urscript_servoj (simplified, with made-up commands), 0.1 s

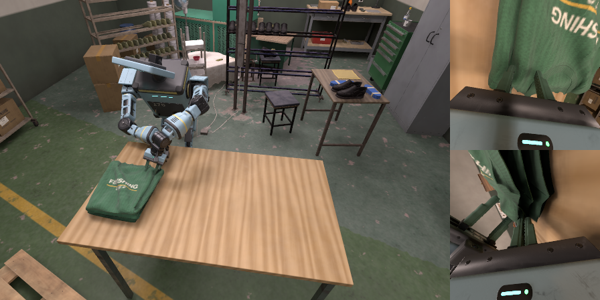R joints 93 -7 -80 73 -11 -74 -9, 658 127 54, 94 8 -32, -32 -1 -95, 3. L joints 137 17 -122 60 -53 51 33, 710 104 85, 26 -35 -90, 1 -93 36, 41. Torso joints 338. Base. Camera 1582 641 1045, -75 -10 -65, -14 99 1
right: servoj([1.6214, -0.1179, -1.3902, 1.2800, -0.1861, -1.2847, -0.1559])
right: rq_move(248)
left: servoj([2.3911, 0.2981, -2.1327, 1.0429, -0.9167, 0.8859, 0.5790])
left: rq_move(160)
set_torso([0.338])
set_base([0.000, 0.000, 0.0000])

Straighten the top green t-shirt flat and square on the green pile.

right: rq_move(247)
left: servoj([2.4104, 0.2443, -2.1715, 1.0138, -0.9469, 0.9300, 0.6126])
set_base([0.000, 0.000, -0.0001])
